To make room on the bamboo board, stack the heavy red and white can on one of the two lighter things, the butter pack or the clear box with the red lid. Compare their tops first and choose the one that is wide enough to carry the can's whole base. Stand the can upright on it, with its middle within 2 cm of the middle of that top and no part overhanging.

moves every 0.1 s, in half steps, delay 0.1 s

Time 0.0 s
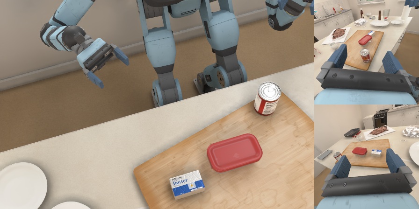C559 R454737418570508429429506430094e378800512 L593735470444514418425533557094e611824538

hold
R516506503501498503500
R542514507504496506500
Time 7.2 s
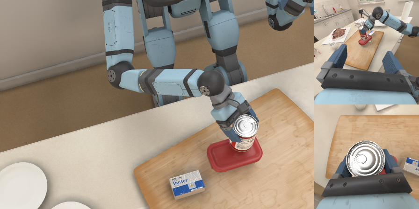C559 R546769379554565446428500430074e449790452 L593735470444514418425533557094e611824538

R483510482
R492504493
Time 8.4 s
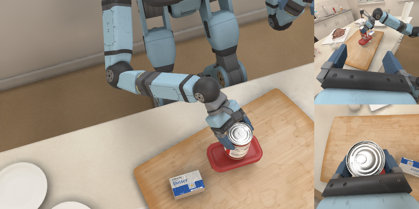C559 R544770376552564444427500432074e448790452 L593735470444514418425533557094e610824538

R499522502
R499522502
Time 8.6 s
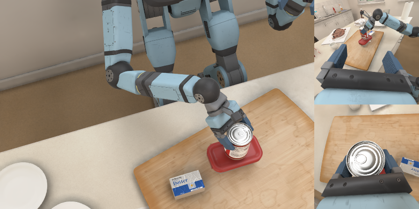C559 R544773376552564444427500432074e448791453 L593735470444514418425533557094e610824538

R497514501
R499510502
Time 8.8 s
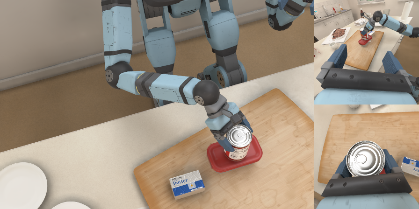C559 R543775376552564444427500432074e447792454 L593735470444514418425533557094e610824538

R499506502
hold
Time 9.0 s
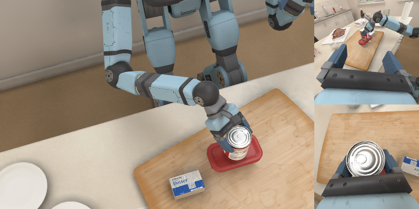C559 R543776376552564444427500432074e447792454 L593735470444514418425533557094e610824538

hold
R500502500500500500520
hold
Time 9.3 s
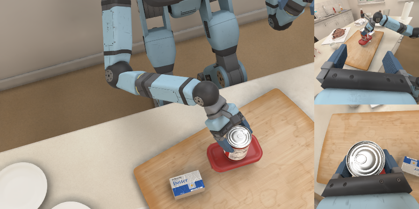C559 R543776376552564444427500432074e447792454 L593735470444514418425533557094e610824538

hold
hold
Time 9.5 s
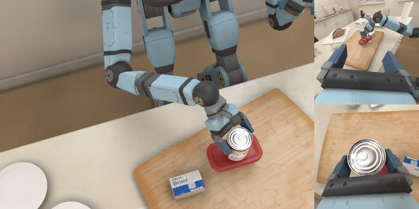C559 R543776376552564444427500432094e447792454 L593735470444514418425533557094e610824538

R497498501
R487484515
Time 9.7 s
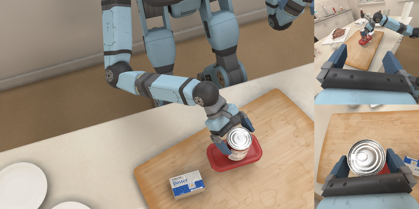C559 R543776377552564444427500432094e447792454 L593735470444514418425533557094e610824538

R474466529
R461446542
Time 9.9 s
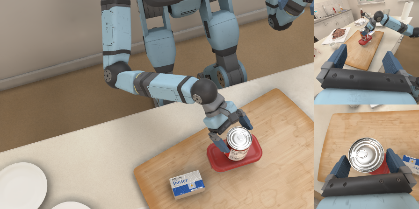C559 R541774379552564444427500432094e446792454 L593735470444514418425533557094e610824538

R454432550
R451422553e470488495
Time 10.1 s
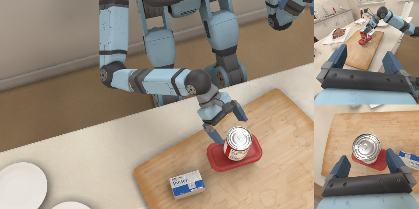C559 R535765385553564444427500432094e440791454 L593735470444514418425533557094e610824538

R452422552
R460434544
